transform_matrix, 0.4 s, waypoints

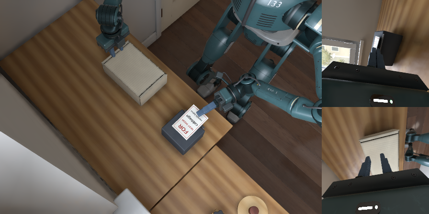R 547 -279 166, 0 1 -100, -100 3 0, 28. L 497 97 94, 94 -28 -19, -20 2 -98, 0. Base. Camera 899 273 1239, -26 -24 -93, -68 73 0
right matrix: -0.027 -1.000 0.004 0.547 -1.000 0.028 0.007 -0.279 -0.007 -0.003 -1.000 0.166; gripper: 0.028
left matrix: -0.279 -0.196 0.940 0.497 -0.960 0.021 -0.280 0.097 0.035 -0.980 -0.194 0.094; gripper: 0.000
base: 0.000 0.000 0.000

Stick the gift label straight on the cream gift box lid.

right matrix: -0.027 -1.000 0.004 0.547 -1.000 0.027 0.007 -0.279 -0.007 -0.003 -1.000 0.166
left matrix: -0.279 -0.198 0.940 0.472 -0.960 0.022 -0.281 0.100 0.034 -0.980 -0.196 0.152
